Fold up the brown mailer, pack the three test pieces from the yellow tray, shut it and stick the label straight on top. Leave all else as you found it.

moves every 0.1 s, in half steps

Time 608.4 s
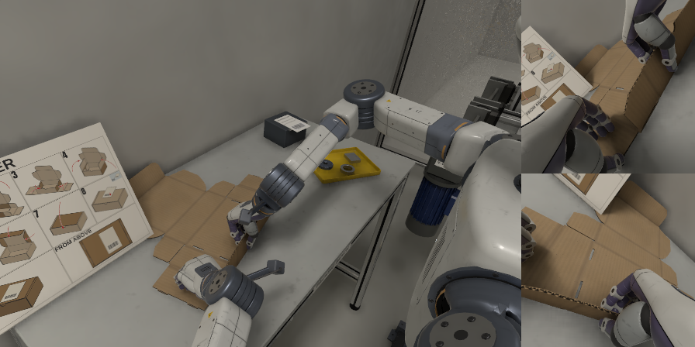C535 R501664405512599490422515560000t512537623i521547623m504551623r487554621l472556611e569590455 L481664371489597520553522418032t516478625i521431625m504431625r487430622l473428609e484620260

Ri498490495m501495497
Ri499488493
Ri499486492m500494497
hold
Ri499489493
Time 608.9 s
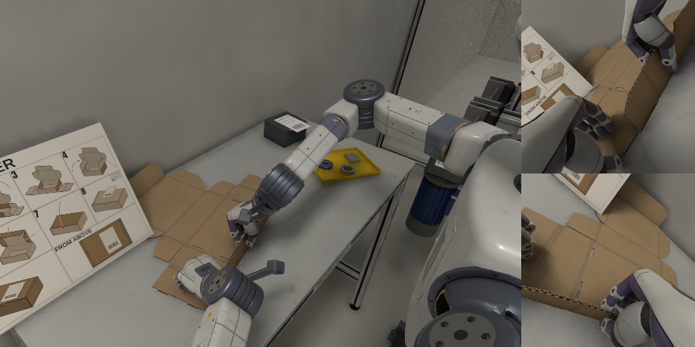C535 R501664405512599490422515561000t512536623i521546622m504551623r487554621l471556610e569590455 L481664371489597520553522418032t516478625i521431625m504431625r487430622l473428609e484620260

Ri498490494m501495497
hold
hold
R491504512500506500500i496497499m500494497l498497499 L480510510
Ri496499500 L477510512
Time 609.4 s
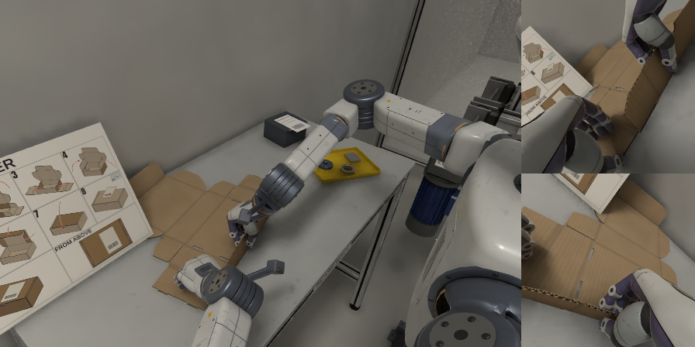C535 R501664405512599490422515561000t512536623i523547623m504552623r487554621l472556610e569590454 L481664371489597520553522418032t516478625i521431625m504431625r487430622l473428609e484620260

R491504514i496496498 L475510514
R489504516500506500500i498489494m501495497l499497499 L475510514
Ri498488493 L475510514
R489504516i499487493
Ri499489494m500494497l499496499 Lt493471491
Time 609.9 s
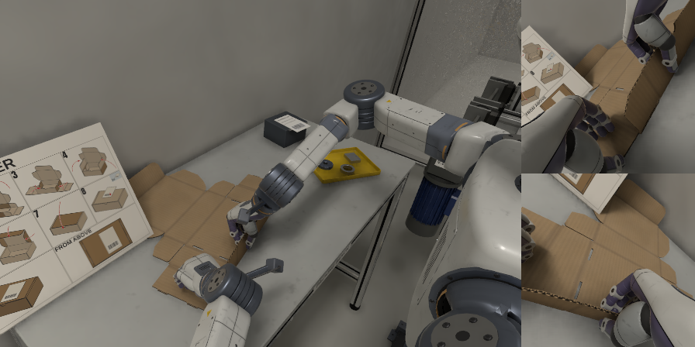C535 R501664405511599490423515562000t512536623i522546622m505551622r487555621l472556610e569590454 L480664372489598519553522418034t516480625i521431625m504431625r487430622l473428609e483620261

Rt509539478i498492496
Ri499490495
Ri499489494m500495498
Ri499487493
Ri501483490m501496498
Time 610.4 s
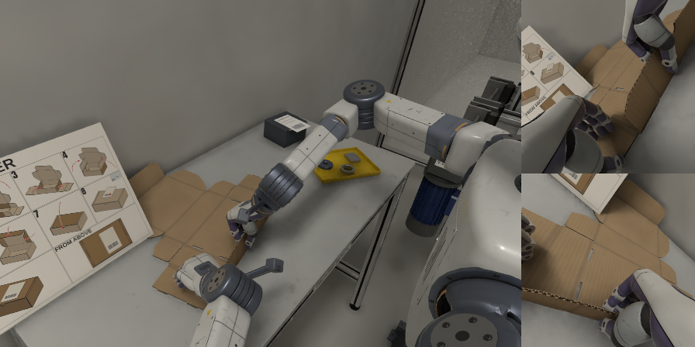C535 R501664405511599490423515562000t512536623i520546622m503551623r487554621l471556610e569590454 L480664372489598519553522418034t516479625i521431625m504431625r487430622l473428609e483620261

Ri500486492
Ri499490495 Lt494470491
Ri499491495m500495497l498497499
Ri499488493
Ri501485491
